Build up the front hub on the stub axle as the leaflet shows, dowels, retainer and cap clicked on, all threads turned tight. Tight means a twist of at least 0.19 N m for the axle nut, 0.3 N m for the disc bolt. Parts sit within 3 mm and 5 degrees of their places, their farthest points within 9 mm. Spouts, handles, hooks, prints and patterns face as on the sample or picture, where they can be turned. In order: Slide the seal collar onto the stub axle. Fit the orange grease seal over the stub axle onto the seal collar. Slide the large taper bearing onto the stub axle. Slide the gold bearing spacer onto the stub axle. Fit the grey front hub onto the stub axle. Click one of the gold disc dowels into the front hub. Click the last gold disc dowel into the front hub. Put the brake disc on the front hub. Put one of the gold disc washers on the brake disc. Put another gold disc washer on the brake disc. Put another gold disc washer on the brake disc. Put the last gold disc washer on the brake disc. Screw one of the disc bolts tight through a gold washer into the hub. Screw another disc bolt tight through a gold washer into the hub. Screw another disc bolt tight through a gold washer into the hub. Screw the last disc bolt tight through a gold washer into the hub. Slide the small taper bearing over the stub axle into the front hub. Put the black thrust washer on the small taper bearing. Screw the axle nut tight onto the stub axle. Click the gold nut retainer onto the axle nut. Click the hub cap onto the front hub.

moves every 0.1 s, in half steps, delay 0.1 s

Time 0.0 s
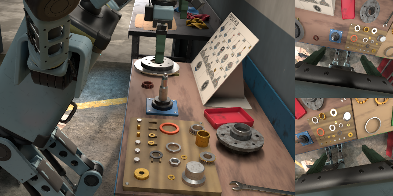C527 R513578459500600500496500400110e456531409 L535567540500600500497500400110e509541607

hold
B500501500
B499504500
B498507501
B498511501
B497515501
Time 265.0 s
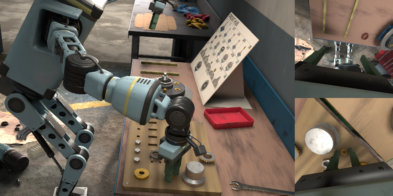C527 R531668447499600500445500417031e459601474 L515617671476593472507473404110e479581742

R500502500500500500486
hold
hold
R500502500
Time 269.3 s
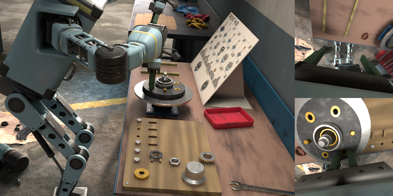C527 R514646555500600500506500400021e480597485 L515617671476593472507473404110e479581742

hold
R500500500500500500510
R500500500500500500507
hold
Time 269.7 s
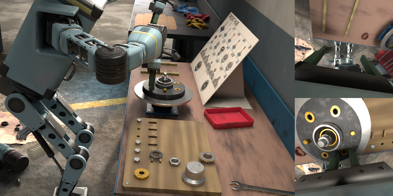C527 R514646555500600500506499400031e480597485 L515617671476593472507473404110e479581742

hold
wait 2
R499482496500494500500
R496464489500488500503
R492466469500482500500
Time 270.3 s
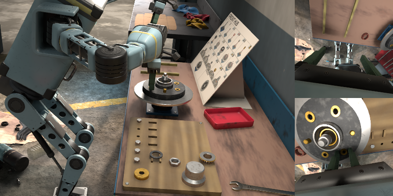C527 R514645555500600500507500400028e480597485 L515617671476593472507473404110e479581742

R482478447500476500500
R475496426500474500500
R475512418500474500500
R475530420500474500500
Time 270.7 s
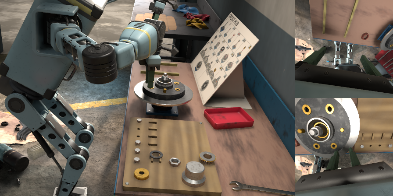C527 R511640544500600500524499403031e470595479 L515617671476593472507473404110e479581742

R477544425498476501500
R482556439498478501500
R485562454500480500500
R489552468500484500500
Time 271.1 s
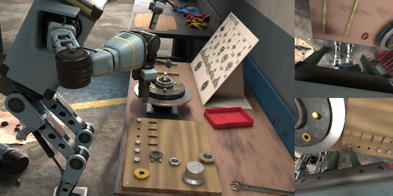C527 R506649528500600499541499409031e453597471 L515617671476593472507473404110e478581743

R493538479500490500500
R497520491
hold
hold
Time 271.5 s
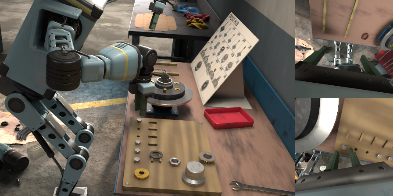C527 R504657523500600500549500413031e448598470 L515617671476593472507473404110e479581743

hold
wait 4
R500506500500508500496
R500512500500516500500
R500520500500524500500
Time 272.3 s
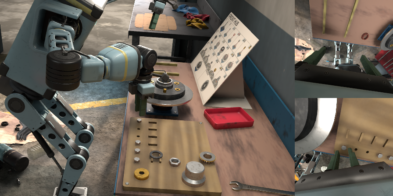C527 R504658523500600500545500411027e448598470 L515617671476593472507473404110e479581742

R500524500500530500500
R500526500500526500500
R500526500500516500500
R500522500
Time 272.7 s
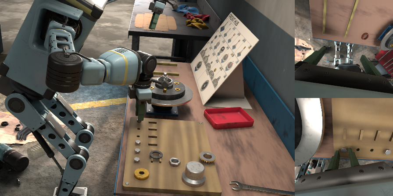C527 R504663524500600500527500404027e448599470 L515617671476593472507473404110e479581742

R501516502499502498500
R501508502
R500502500500500500500
hold
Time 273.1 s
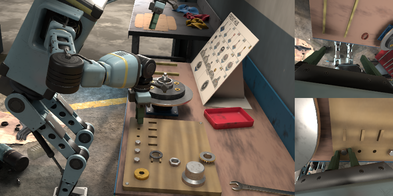C527 R504666524500600500525500403027e448600470 L515617671476593472507473404110e479581742

R500500500500500500473
hold
hold
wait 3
R500480500
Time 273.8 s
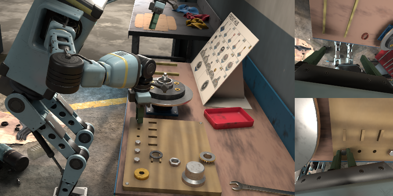C527 R504666524500600500525500403018e448600470 L515617671476593472507473404110e479581742

R502458499500498500500
R506438504500492500500
R511424515500484500500e518478503
R523418532500482500500e542482511
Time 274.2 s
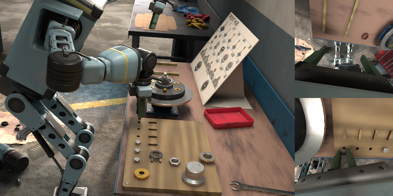C527 R505658524501600500528500404018e448598470 L515617671476593472507473404110e479581742

R537420547500482500500e566488522
R547430558501480502500e585488533
R553434565500480500500
R552438569500480500500
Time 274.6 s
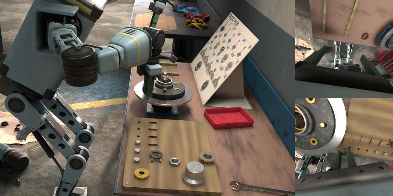C527 R512641533501600500541499409018e461595474 L515617671476593472507473404110e479581742

R552440569500480500500
R555444570500480500500
R557450572500478500500
R559468575500480500500
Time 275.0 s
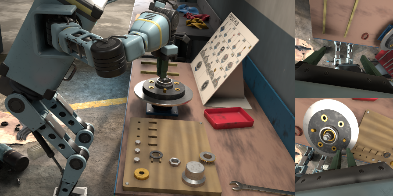C527 R524628548500600499555499416018e481591486 L515617671476593472507473404110e479582742

R561494575499482498500
R554532566499482498500e549504559
R543558553501484497500
R529558537502488499500
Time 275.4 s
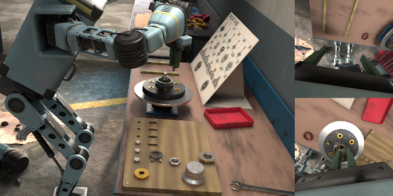C527 R537626564500600498567499425018e495589501 L515617671476593472507473404110e479581742

R518544523500492500500
R510522511
R503508503
R500502500502500499500
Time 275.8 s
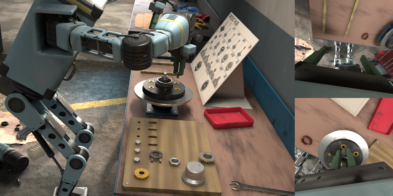C527 R541635570500600499571499430018e499593506 L515617671476593472507473404110e479581742

hold
hold
hold
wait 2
R498510501
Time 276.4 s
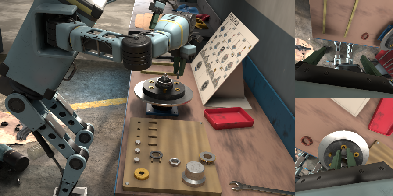C527 R541636570501600500571499430018e499593506 L515617671476593472507473404110e479581742

R496520501
R496526501
R498528501
R500528500
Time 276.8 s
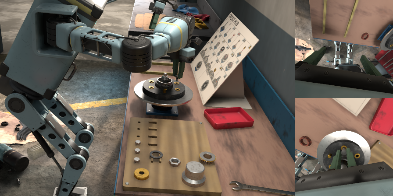C527 R541639570501600499572499430018e498595505 L515617671476593472507473404110e479581742

R500522500
R500514500
hold
hold
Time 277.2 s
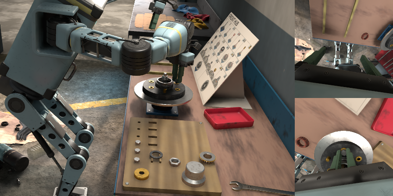C527 R541644570501600500571499430016e498597505 L515617671476593472507473404110e479581742

hold
R498504501500542500500
R500504500500584500500
R500504500500600500500
